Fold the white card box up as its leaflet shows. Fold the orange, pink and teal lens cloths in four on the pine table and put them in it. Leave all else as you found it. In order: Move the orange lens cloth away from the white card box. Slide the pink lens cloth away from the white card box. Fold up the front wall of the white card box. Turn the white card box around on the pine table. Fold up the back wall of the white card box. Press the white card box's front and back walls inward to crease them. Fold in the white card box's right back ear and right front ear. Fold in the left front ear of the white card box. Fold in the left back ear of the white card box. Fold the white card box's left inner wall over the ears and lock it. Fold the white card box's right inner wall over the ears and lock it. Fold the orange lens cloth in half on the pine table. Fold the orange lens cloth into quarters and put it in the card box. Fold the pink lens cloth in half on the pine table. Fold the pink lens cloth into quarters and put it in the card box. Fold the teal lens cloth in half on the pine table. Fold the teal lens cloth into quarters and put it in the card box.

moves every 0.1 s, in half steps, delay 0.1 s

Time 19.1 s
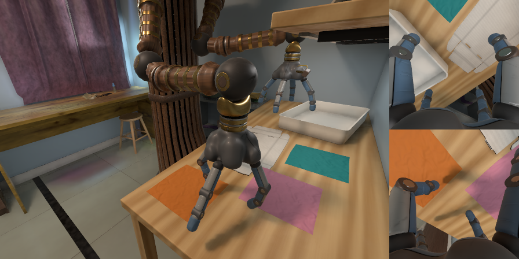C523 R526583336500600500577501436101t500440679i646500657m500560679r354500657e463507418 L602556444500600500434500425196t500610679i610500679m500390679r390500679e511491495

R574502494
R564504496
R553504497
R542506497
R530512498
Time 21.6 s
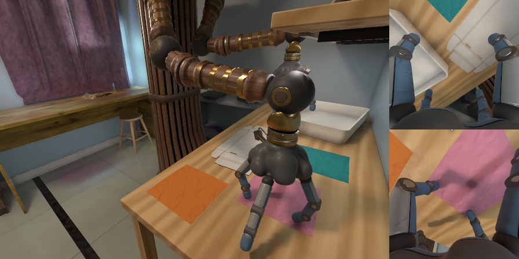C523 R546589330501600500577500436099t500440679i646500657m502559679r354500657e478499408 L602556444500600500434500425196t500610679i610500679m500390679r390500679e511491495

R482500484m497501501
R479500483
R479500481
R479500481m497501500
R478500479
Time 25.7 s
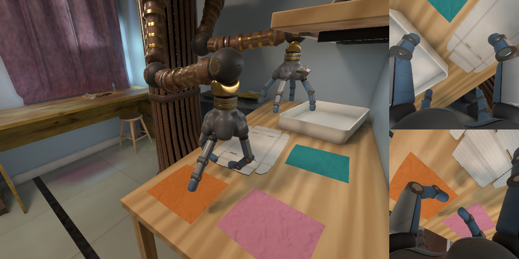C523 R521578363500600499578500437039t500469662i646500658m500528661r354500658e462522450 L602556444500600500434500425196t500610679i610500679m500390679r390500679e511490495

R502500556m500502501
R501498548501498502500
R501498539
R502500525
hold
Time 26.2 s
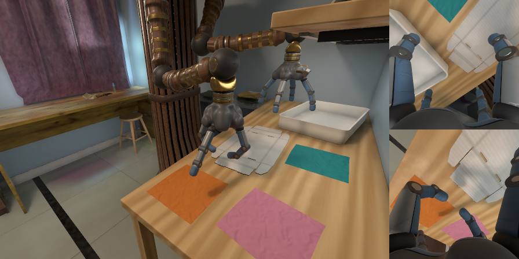C523 R521578375500600500578500438044t500468662i646500658m500532663r354500658e466524463 L602556444500600500434500425196t500610679i610500679m500390679r390500679e511490495

R499498503
hold
hold
L501498506
R502498506 L503498507 B500498500
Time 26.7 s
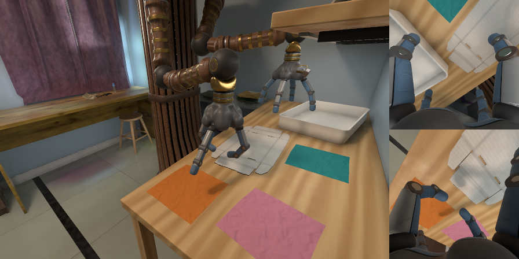C523 R521578375499600500578500438044t500468662i646500658m500532663r354500658e466524462 L602556444500600500434500425196t500610679i610500679m500390679r390500679e511490495

R504498509 L505498507 B500497500
R506498508 L505498507 B500496500
R507498510 L507498510 B500494500
R507498512 L508500514 B500493500
R508498514 L508500514 B500492500
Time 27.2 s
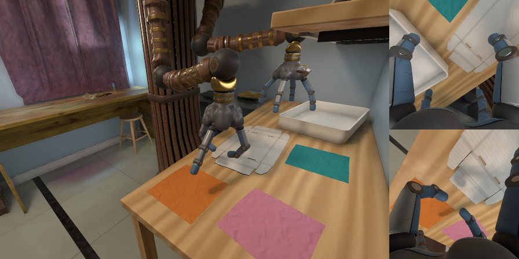C523 R521578376499600500578500438044t500468662i646500658m500532663r354500658e465525462 L602556444500600500434500425196t500610679i610500679m500390679r390500679e510491493

R512498517 L511498515 B500491500
R514498518 L512498519 B500490500
R513498520 L513498520 B500489500
R513498520 L516500521 B500488500
R516500521 L516500521 B500488500
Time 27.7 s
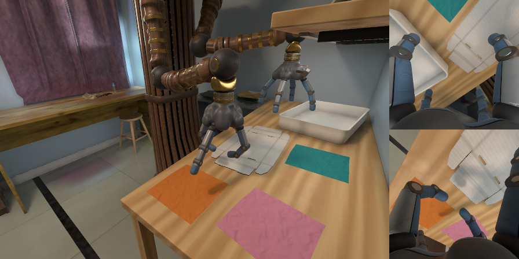C523 R521578376499600500578500438044t500468662i646500658m500532663r354500658e462525460 L602556444500600500433500425196t500610679i610500679m500390679r390500679e508492490

R518498523 L517498523 B500487500
R519498524 L519498524 B500486500
R519498524 L519500524 B500485500
R519498524 L519498524 B500485500
R520498526 L520498526 B500484500
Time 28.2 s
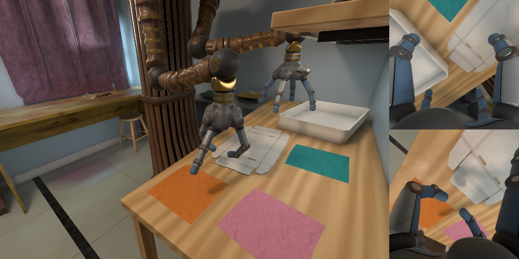C523 R522578375499600500578500438044t500468662i646500658m500532663r354500658e459525457 L602556444500600500434500425196t500610679i610500679m500390679r390500679e506494484

R521498528 L521498528 B500484500
R521498528 L521500528 B500483500
R521498528 L521500528 B500483500
R521498528 L521500528 B500483500
R521498528 L521498528 B500483500
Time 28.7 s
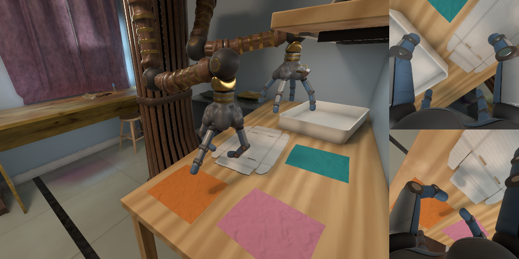C523 R521578376499600500578500438044t500468662i646500658m500532663r354500658e454525453 L602556444500600500433500425196t500610679i610500679m500390679r390500679e504496478

R521498528 L523498529 B500483500
R521498528 L523498527 B500484501
R523498527 L521500528 B500484501
R523498527 L521500528 B500484500
R519498524 L520498526 B500484500
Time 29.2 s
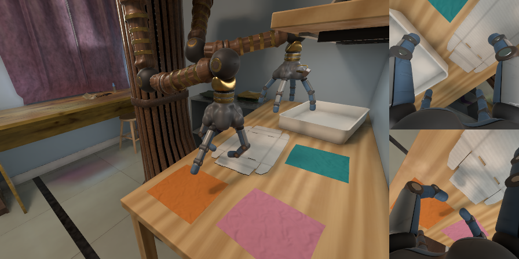C523 R522578376499600500578501438044t500468662i646500658m500532663r354500658e449525448 L602556444500600500434500425196t500610679i610500679m500390679r390500679e502498472

R517500525 L517498525 B500485500
R517498523 L517500525 B500485500
R517498523 L517500523 B500486500
R516498521 L516498521 B500487500
R516498521 L516498521 B500488500
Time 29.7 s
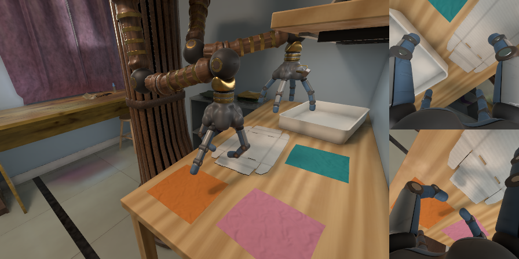C523 R521578375499600500578501438044t500468662i646500658m500532663r354500658e444525443 L601556444500600500434500425196t500610679i610500679m500390679r390500679e501499467

R515498520 L516498521 B500489500
R512498519 L514500518 B500490500
R512498517 L512500517 B500490500
R511498515 L511498515 B500491500
R507498512 L508498514 B500493500
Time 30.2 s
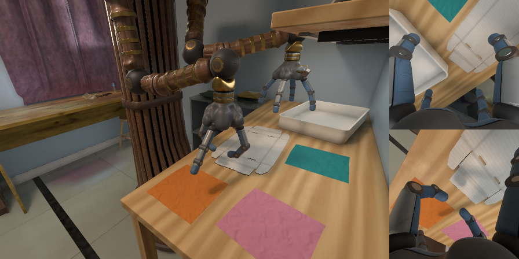C523 R522578375499600500578500438044t500468662i646500658m500532663r354500658e441525439 L602556444500600500434500425196t500610679i610500679m500390679r390500679e500500463

R507500512 L507500512 B500494500
R507498510 L507500510 B500495500
R504498509 L505498507 B500496500
L502498506
hold
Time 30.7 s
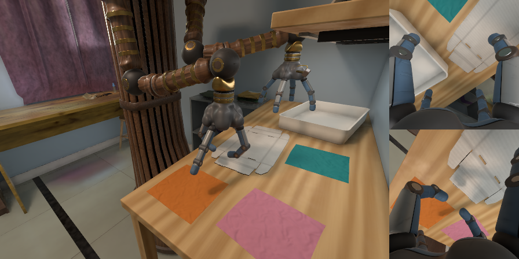C523 R521578375499600500578501438044t500468662i646500658m500532663r354500658e439525437 L602556443500600500434500425196t500610679i610500679m500390679r390500679e500500462

hold
Li499500500m500501500r501500500
R501498506 L496500502498498501500t500494500i494500500m500506500r506500500
R500498511500498500500 L493498499498496501500t500488500i488500500m500512500r512500500
R501498513500496500500 L490498498499496503500t500489500i488500500m500512500r512500500
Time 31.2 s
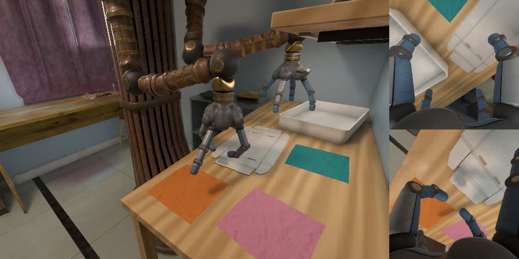C523 R522578376499600500578501438044t500468662i646500658m500532663r354500658e439525438 L601556444500600500434499425192t500606679i606500679m500394679r394500679e499500462

R501500513 L488500498499496503500t500491500i489500500m500511500r511500500
R501500513499496498500 L488500498499494503500t500494500i489500500m500511500r511500500
R499498513 L490500498499494503500t500495500i489500500m500511500r511500500
R500498515500496500500 L489500496497494503500t500495500i489500500m500511500r511500500
R501500517500496500500 L488500497496494502500t500493500i489500500m500511500r511500500
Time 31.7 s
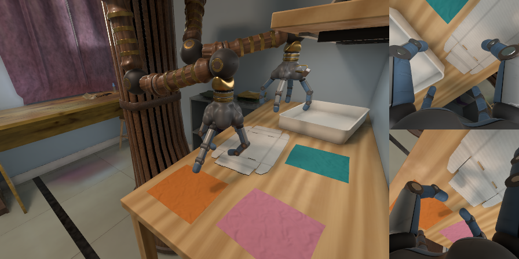C523 R522578379500600500580500441044t500468662i646500658m500532663r354500658e440525441 L599556442497600499438497421160t500592679i587500679m500413679r413500679e498499460

R503500516498496501500 L488500497496494502500t500492500i489500500m500511500r511500500
R501498517497496499500 L488502497497492503500t500491500i489500500m500511500r512500500
R501500517499496498500 L488502497497492503500t500491500i488500500m500512500r512500500
R501500517500496500500 L486502497497492503500t500491500i488500500m500512500r512500500
R503500516500494500500 L486502497497492503500t500491500i488500500m500512500r512500500
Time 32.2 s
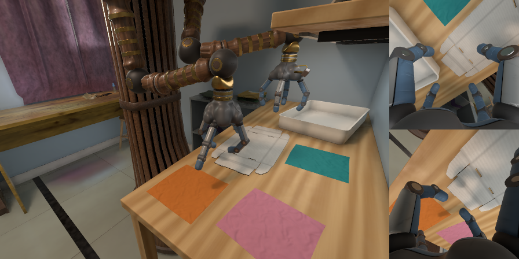C523 R523578383501600499583499444044t500468662i646500658m500532663r354500658e440525446 L595557441495600495444493417130t500579679i570500679m500430679r430500679e496497459

R503500518 L487502495497492503500t500491500i488500500m500512500r512500500
R502500519499496498500 L487502495497492503500t500490500i488500500m500512500r512500500
R502500519499494498500 L487502495497492503500t500488500i488500500m500512500r512500500
R502500519500494500500 L486504497497492503500t500488500i487500500m500513500r513500500
R502500521500494500500 L486504497497492503500t500488500i487500500m500513500r513500500
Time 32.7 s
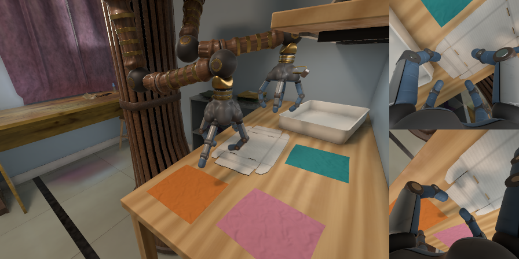C523 R524579387501600499585498448044t500468662i646500658m500532663r354500658e441525450 L592558439492599492451489414096t500563679i553500679m500447679r448500679e493495457

R502502521499494498500 L488504497497490503500t500487500i487500500m500513500r513500500
R502502519499494498500 L488506497497490503500t500487500i487500500m500513500r513500500
R502500519500496500500 L485506496497492503500t500487500i487500500m500513500r513500500
R502500521500494500500 L485506496497492503500t500487499i494500499m500506499r506500499
R504502520499494498500 L486506497496490506500t500487499i494500499m500506499r505500499
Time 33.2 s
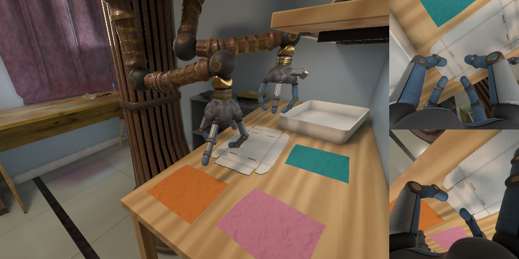C523 R525579392502600499588498453044t500468662i646500658m500532663r354500658e440525455 L588560437490599489459486410057t500543679i534500679m500466679r467500679e491493456

R503502518497494499500 L486506497496490506500t500496499i497500499m500503499r503500499
R502502519498494501500 L488506497497490503500t500495497i486500495m500514495r514500495
R502502521500494500500 L488506497497490503500t500499500i499500500m500501500r501500500
R502502521499494498500 L488508497497490503500t500498501
R502502519499494498500 L488508497497490503500
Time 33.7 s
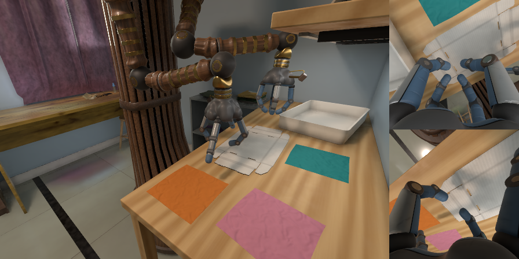C523 R526580397503600499591497458044t500468662i646500658m500532663r354500658e440524459 L584562436487598485469481407039t500533677i525500677m500475677r475500677e489491454

R503502518499494498500e504498514 L488508498495490504500t500497501
R503502518500494500500 L488508498495492504500t500494498i491500497m500509497r509500497
R502504521500494500500 L488508498497490503500t500486494i479500490m500521490r521500490
R502504521499494498500 L490508498497490503500t500498500i499500500m500501500r501500500
R503502518499494498500 L490508498498492505500t500503503i509500504m500491504r491500504
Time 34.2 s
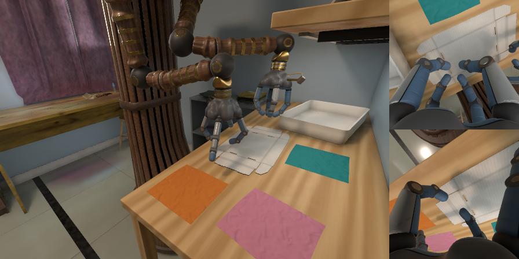C523 R527581402504600499593496464044t500468662i646500658m500532663r354500658e440523464 L581564434485597480478477405021t500523675i517500673m500483673r483500673e488489452

R503502516500494500500 L488510498498490505500t500507504i514500506m500486506
R503504518500494500500 L490510498498490505500
R502504519499496498500 L490510498498492505500t500501500
R501504517499496498500 L491512499498492505500r499500500
R503502516500496500500 L491514499498492505500
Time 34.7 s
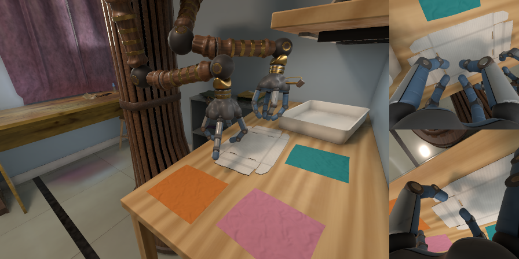C523 R528583406505600498595495468044t500468662i646500658m500532663r354500658e439523467 L579567433482596477488475404040t500530679i530500679m500470679r471500679e488487451

R503504516 L491514499498492505500
R503506516 L490516498498490505500
R503506516 L493516499498490505500
R503506516 L493514499498492505500
R502506514 L493516499497492503500
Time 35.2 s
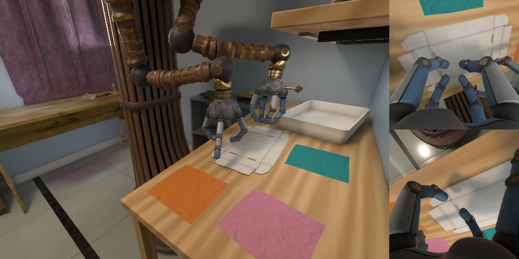C523 R529584410505600499595495470044t500468662i646500658m500532663r354500658e439523468 L577572432479594474497473404040t500530679i530500679m500470679r470500679e489486449

R502506514 L493516499497492503500
R502508514 L494516501498494505500
R502508514 L494516501500494504500
R501508513 L494516501500492504500
R500508511 L494516501499492503500
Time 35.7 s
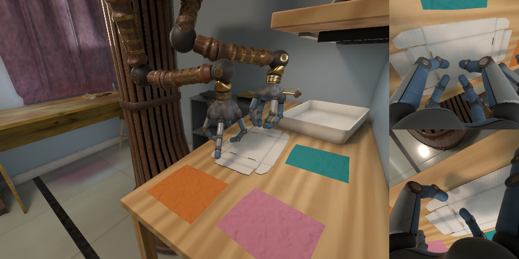C523 R530586414505600499595495470044t500468662i646500658m500532663r354500658e438522470 L575577432476593471505471404040t500530679i530500679m500470679r470500679e491485448

R502508510 L494516501499494503500
R502508510 L494514501497494503500
R502506510 L496512502497494503500
R500506511e502496510 L496512502499494503500
R500506511 L496514500499496503500
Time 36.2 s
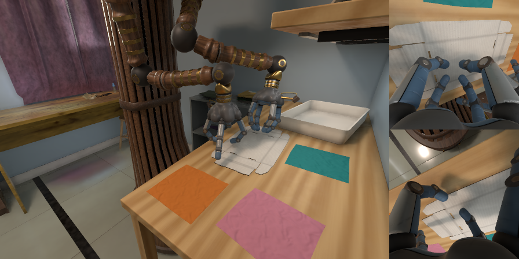C523 R531589416505600499595495470044t500468662i646500658m500532663r354500658e438522472 L574581431475591468512470405040t500530679i530500679m500470679r470500679e492485448

R502506510 L496512500499496503500
R501506508 L499510503499494503500
R501504506 L498508501499496503500
R500502504 L496506502
hold
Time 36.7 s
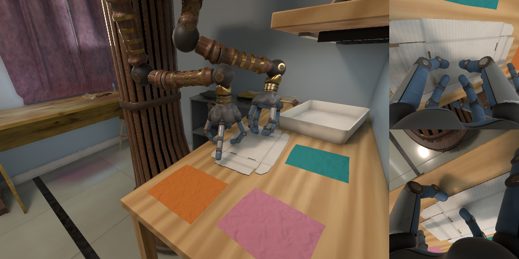C523 R531591418505600499595495470044t500468662i646500658m500532663r354500658e438521472 L573584431474591466516470406040t500530679i530500679m500470679r470500679e493485448

L498498501
hold
hold
hold
L499498503
R498500501
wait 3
Le497514512
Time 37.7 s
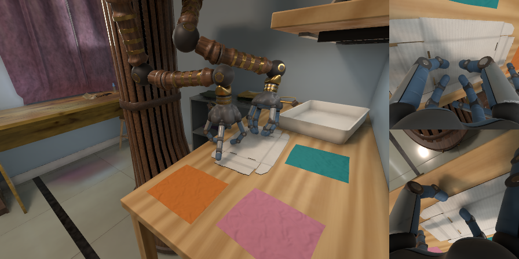C523 R531591418505600499595495470044t500468662i646500658m500532663r354500658e438521472 L573584431474591466516470406040t500530679i530500679m500470679r470500679e493485448

L499498503500498500500e489534531
Le487544545
Le489546550
L498500501e492546551
Le494546553
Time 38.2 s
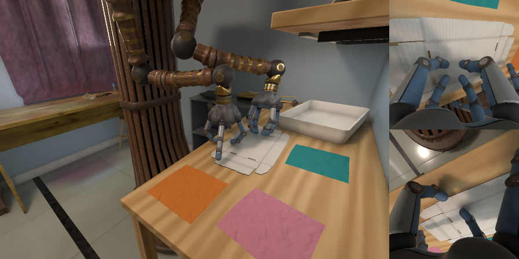C523 R531591418505600499595495470044t500468662i646500658m500532663r354500658e438521472 L573584431474591467517470406040t500530679i530500679m500470679r470500679e489496459

Le499544553
Le501542554
Le504540555
Le507538556
Le509536557
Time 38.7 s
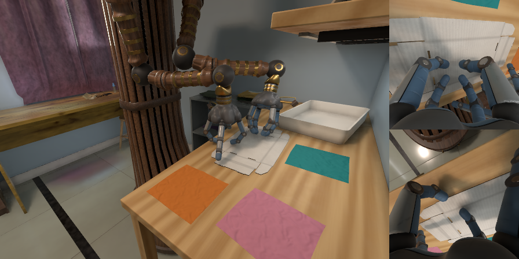C523 R531591418505600499595495470044t500468662i646500658m500532663r354500658e438521472 L573584431475591467517471406040t500530679i530500679m500470679r470500679e489507475

Le513534555
Le516534556
Le518532557
Le520528557
Le522526556
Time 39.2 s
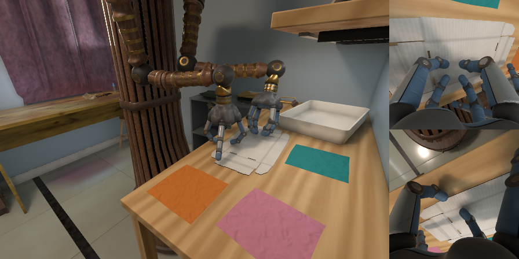C523 R531591418505600499595495470044t500468662i646500658m500532663r354500658e438521472 L573584431474591467517471406040t500530679i530500679m500470679r470500679e493516490

Le525526557
Le527524558
Le531520556
Le531516552
hold
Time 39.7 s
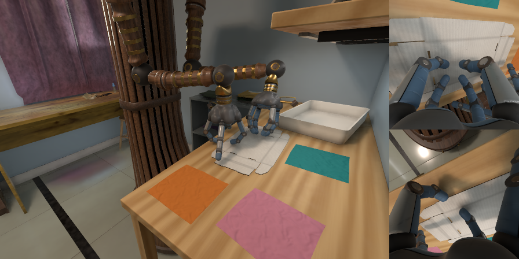C523 R531591418505600499595495470044t500468662i646500658m500532663r354500658e438521472 L573584431475591467517470406040t500530679i530500679m500470679r470500679e500522506

hold
hold
L498502501
L498506501
L497506499
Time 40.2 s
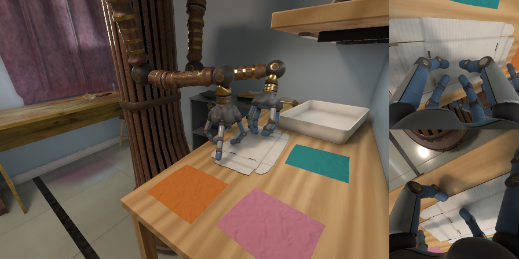C523 R531591418505600499595495470044t500468662i646500658m500532663r354500658e438521472 L573585431474591466517470406040t500530679i530500679m500470679r470500679e500522506

L497506499
L497506499
L498506501500502500500
L498504501
hold
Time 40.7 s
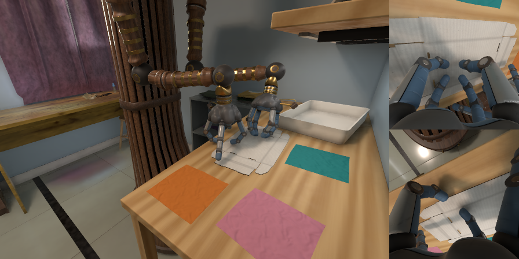C523 R531591418505600499595495470044t500468662i646500658m500532663r354500658e438521472 L573587431474591467516470406039t500530679i529500679m499471679r470500679e501522506

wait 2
L498504501
Li501499501m501499501
L496504502i502499501
L496506502m502498501
hold
Li503498502
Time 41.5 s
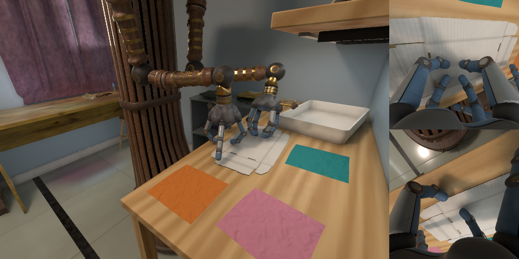C523 R531591418505600499595495470044t500468662i646500658m500532663r354500658e438521472 L573587431474591467516470406038t500530679i528501678m499472678r470500679e501522506

Li503497502m503496502
L497506499
Li504497502m504496502
Li504497502m504496502
Li505497502
Li505496502m505495502
hold
Li505496503
Li505496503
R499502498499500498500
R499506498 Li506496503m505495503
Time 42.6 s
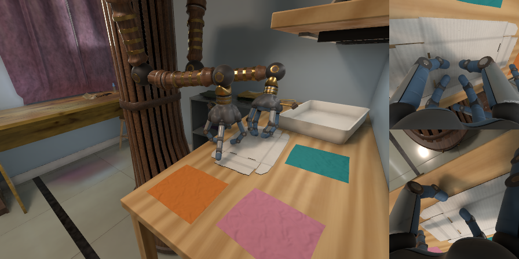C523 R531591418505600499595495470044t500468662i646500658m500532663r354500658e438521472 L573587431474591467516470406039t500530679i528500678m499471678r470500679e501522506

R498506501
R498504501 Lm506495503
Li507496503
L498506501m506494502
hold
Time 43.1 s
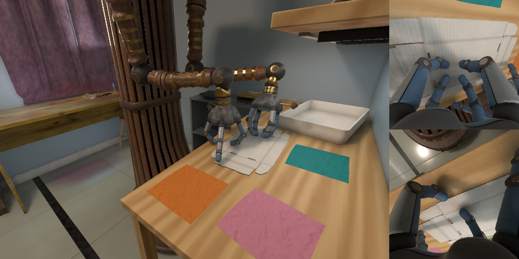C523 R531592418505600498595494470044t500468662i646500658m500532663r354500658e438521472 L573586431474591467516470406040t500530679i529500679m500470679r470500679e501522506

hold
hold
R499500503
Li507497502
R498502501
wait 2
R500500500 Li506498502m504495502
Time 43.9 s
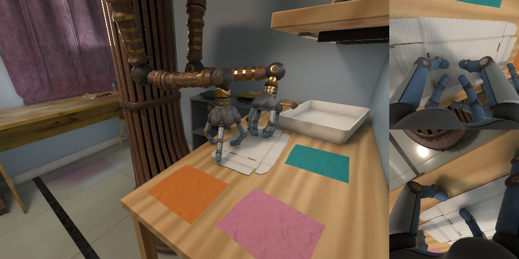C523 R531593418505600498595494470044t500468662i646500658m500532663r354500658e438521473 L573586431474591467516470406040t500530679i530499679m501470679r470500679e501522506

R500502500
Li506498503
hold
R498500501
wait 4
R500500500 Lm503494503
R500502500
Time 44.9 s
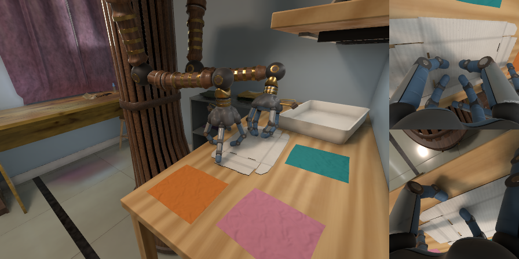C523 R531593418505600498595494470044t500468662i646500658m500532663r354500658e438521472 L573586431474591467516470406040t500530679i530500679m500470679r470500679e501522506

hold
hold
Rt500500501
Li507499503
Rm500500501
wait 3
Lm502494502
hold
Rm500501501
hold
Lm502493503
R500500500
hold
R502500499499498498500
hold
R500500500499500498500
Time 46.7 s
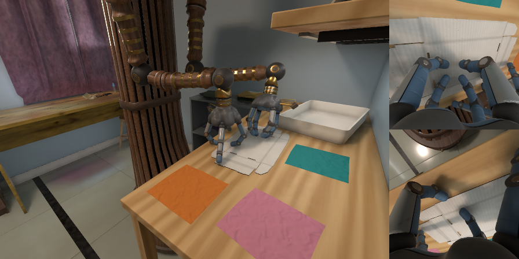C523 R532593417506600498595494471044t500468663i646500658m500532663r354500658e438521472 L573587431474591467516470406040t500530679i529500679m500470679r470500679e501522506

R502500499
hold
R502500499m500500499
R502500499499500498500
Li508499503
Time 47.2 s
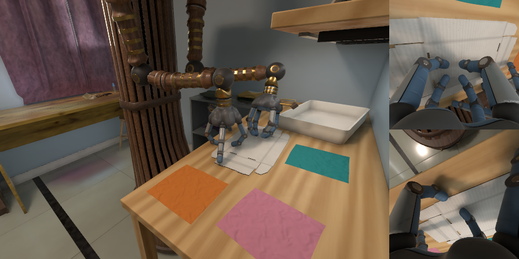C523 R532593417507600498595493470044t500468663i646500658m500532663r354500658e438522472 L573587431474591467516470406040t500530679i529500679m500470679r470500679e501522506

R499502498499500498500
R501502497
R502500499499500498500
R501500497
R501502497
R503502497499500498500
hold
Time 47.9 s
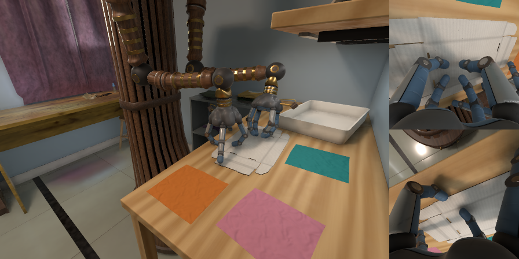C523 R533593417508600497595492470045t500467663i646500658m500532663r354500658e438522472 L573586431474591467516470406040t500530679i530500679m500471679r470500679e501522506

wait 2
R500498500t500502500 Li508500503
Lm501492503
R499496498t500502500
hold
R500494500t500502499
R500494500
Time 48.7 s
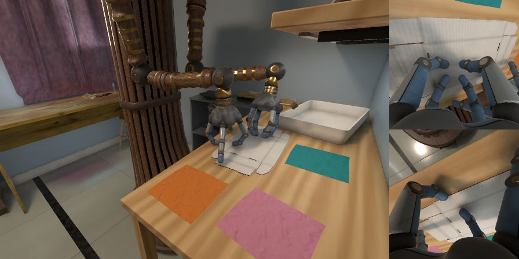C523 R533592416508600497595491470045t500468664i646500658m500532663r354500658e438522472 L573587431474591467516470406040t500530679i530500679m500471679r470500679e501522506

R500494500
R500494500t500500499
hold
R498496501t500499500 Li509500503
R500494500
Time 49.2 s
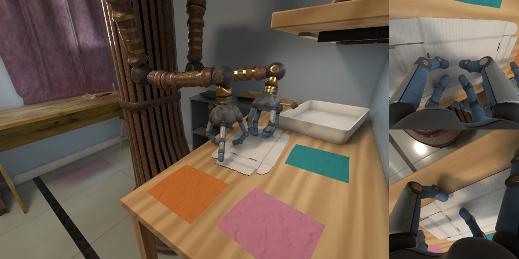C523 R533591416508600497595491470043t500469663i646500658m500532663r354500658e438522471 L573587431474591467516470406040t500530679i530500679m500471679r470500679e501522506

hold
hold
R498498501
Lm501491503
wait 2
L497512503
L497514503
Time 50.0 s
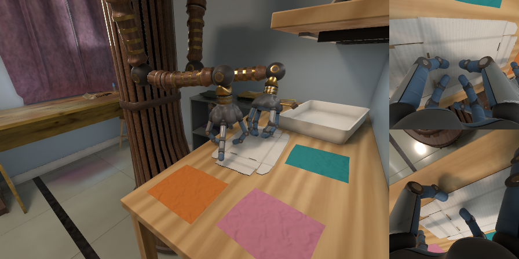C523 R533590416508600497595491470044t500468663i646500658m500532663r354500658e438522471 L573587431474591467516470406039t500530679i530500678m500471678r470500679e501522506

L496516502i509499504
hold
L496516500i510498505
Lm503489505
L496518500i511497505m504488505
Li512497506m504488506
Li513496506m505487506
hold
Li514495506m506486506
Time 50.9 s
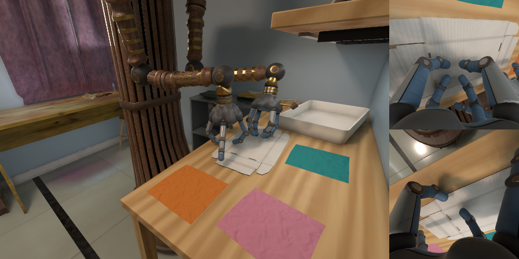C523 R533590416508600497595491470044t500468663i646500658m500532663r354500658e438522471 L573587431475591467516470406038t500530679i528502678m498472678r470500679e501522506

Lm506485506
Li515494506
Re493502490 Lm507484506
Re489506479 Li515494507
Re487508475 Li516494507m507484507
Re487508475 Li516493507m508484507
Re488506477 Lm508483507
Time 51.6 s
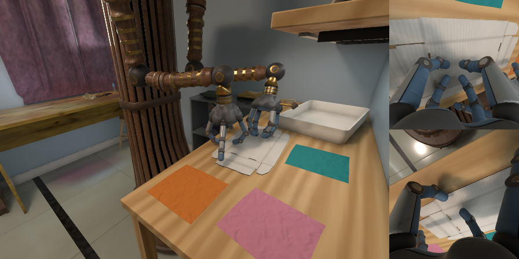C523 R533590416508600497595491470044t500468663i646500658m500532663r354500658e435523466 L573587431475591467516470406039t500530679i528501678m499472678r470500679e501522506

Re490504478 Li517493506
Re491504480 L496518500
Re491504480 Lm508483506
R499500503500498500500
R498498510499492498500e489502496 Lm507483506
